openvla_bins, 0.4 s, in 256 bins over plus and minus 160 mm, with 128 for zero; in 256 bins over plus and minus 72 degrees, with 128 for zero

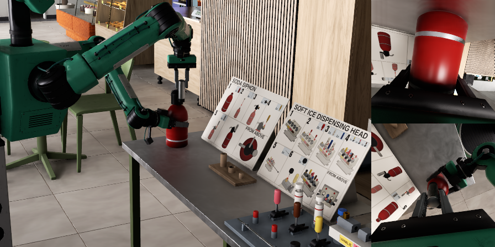R -16 -155 2346, -1 95 30, -99 3 -13, 28. L -29 -7 2444, 77 8 64, -60 -25 76, 89. Base. Camera 1624, 1 -95 -30

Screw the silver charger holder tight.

128 127 128 128 128 128 103 127 128 127 128 128 128 254 128 128 128
